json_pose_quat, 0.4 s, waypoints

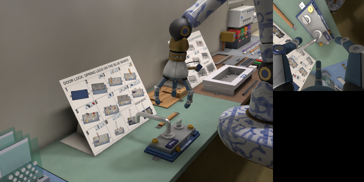R 379 158 1012, 7 2 -100, -26 96 0, 98, tips 0 -57 147, 50 28 147, -49 28 147. Base. Camera 68 1091 1426, 41 -84 -36, -90 -43 -2
{"arm": {"position": [0.379, 0.158, 1.012], "rotation": [0.037, -0.133, 0.990, 0.006], "gripper": 0.098, "thumb": [0.000, -0.057, 0.147], "index": [0.050, 0.028, 0.147], "middle": [-0.049, 0.028, 0.147]}, "base": [0.000, 0.000, 0.000]}

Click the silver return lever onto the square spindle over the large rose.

{"arm": {"position": [0.366, 0.161, 1.046], "rotation": [0.003, -0.136, 0.991, 0.002], "gripper": 0.100, "thumb": [0.000, -0.058, 0.147], "index": [0.051, 0.029, 0.147], "middle": [-0.050, 0.029, 0.147]}}
